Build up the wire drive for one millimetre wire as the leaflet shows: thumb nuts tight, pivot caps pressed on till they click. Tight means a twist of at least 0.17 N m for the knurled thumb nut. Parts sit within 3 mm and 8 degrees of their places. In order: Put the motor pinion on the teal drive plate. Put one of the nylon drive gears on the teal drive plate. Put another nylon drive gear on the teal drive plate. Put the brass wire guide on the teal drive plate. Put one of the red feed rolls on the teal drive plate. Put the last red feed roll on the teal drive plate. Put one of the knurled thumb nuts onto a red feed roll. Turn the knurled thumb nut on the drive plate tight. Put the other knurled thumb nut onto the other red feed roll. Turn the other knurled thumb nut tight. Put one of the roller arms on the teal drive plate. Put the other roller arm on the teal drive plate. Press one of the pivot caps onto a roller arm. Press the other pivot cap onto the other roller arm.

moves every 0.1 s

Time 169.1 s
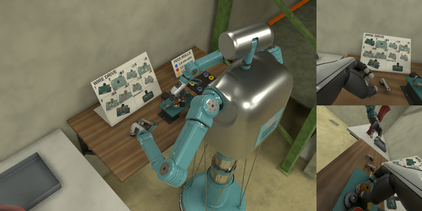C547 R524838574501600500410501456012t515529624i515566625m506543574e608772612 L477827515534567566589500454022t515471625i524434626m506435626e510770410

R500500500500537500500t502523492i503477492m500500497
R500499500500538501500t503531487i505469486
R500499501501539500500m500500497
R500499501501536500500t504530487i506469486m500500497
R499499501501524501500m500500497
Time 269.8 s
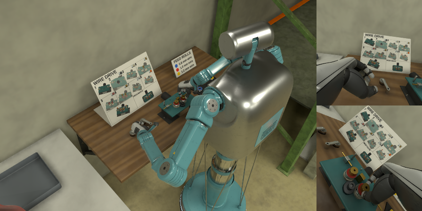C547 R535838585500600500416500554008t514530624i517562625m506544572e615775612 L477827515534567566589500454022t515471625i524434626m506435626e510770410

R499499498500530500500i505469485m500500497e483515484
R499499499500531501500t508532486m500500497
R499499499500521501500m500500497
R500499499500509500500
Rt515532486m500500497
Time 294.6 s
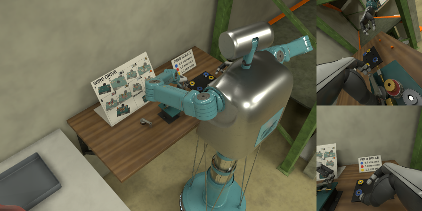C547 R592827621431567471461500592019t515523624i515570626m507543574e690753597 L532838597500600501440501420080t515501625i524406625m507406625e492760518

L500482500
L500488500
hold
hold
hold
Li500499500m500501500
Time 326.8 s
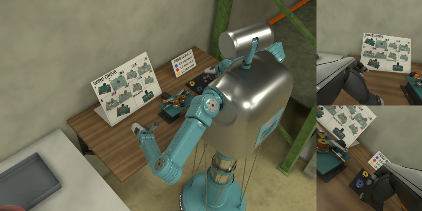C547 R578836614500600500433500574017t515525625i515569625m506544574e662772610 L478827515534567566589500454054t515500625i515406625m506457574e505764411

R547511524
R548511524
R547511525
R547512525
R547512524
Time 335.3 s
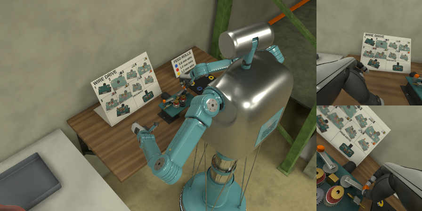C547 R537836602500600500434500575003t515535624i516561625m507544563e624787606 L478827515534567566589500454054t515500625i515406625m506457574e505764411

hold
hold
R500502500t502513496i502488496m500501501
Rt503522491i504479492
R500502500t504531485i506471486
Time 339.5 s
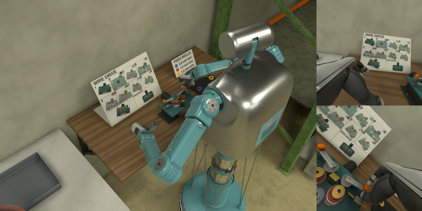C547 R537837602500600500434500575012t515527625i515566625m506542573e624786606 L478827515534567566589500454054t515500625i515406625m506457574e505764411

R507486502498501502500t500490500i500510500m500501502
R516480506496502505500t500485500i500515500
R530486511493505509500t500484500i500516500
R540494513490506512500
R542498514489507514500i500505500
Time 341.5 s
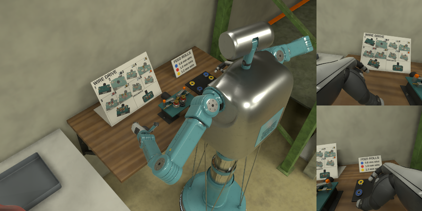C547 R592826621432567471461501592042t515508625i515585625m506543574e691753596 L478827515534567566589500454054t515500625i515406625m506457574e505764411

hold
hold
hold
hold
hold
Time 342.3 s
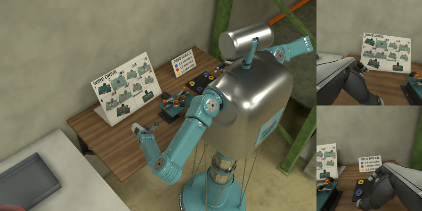C547 R592826620432567471461501592042t515508625i515585625m506543574e691753596 L478827515534567566589500454054t515500625i515406625m506457574e505764411

done
